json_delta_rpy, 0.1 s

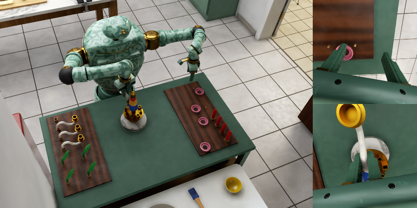R 448 -50 180, -2 -2 -100, -28 96 -2, 12. L 394 399 123, 0 0 -100, -96 27 0, 70. Base. Camera 1548 -370 1509, -57 27 -78, 38 92 4

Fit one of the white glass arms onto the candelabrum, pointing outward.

{"right": {"grip": 0.06}}
